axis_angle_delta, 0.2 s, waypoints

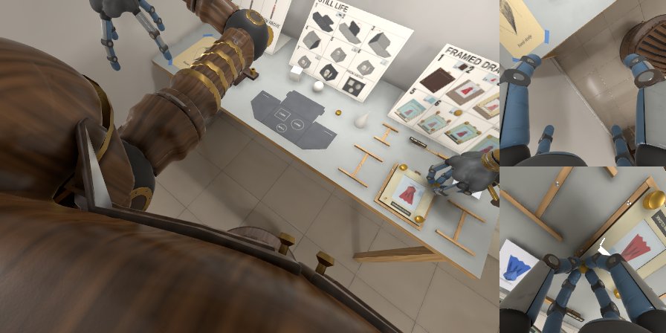R 638 -470 40, 0 0 -100, 27 96 0, 17, tips 0 -17 179, 19 0 178, 0 20 178, -18 0 179. L 501 639 317, 0 0 -100, 0 -100 0, 195, tips 0 110 179, 110 0 179, 0 -110 179, -110 0 179. Base. Camera 92 27 744, 38 20 -90, 45 -89 0

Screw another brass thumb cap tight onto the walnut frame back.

right position: -0.1 0.0 -0.1; rotation: 0.00 0.01 -1.00 24.3; gripper: 0.3; thumb: 0.0 1.1 -0.6; index: -1.7 0.0 -0.9; middle: -0.1 -1.7 -0.9; ring: 1.8 -0.1 -1.0
left position: 0.0 0.0 0.0; rotation: -0.37 -0.93 0.02 0.1
base: 0.0 0.0 0.0
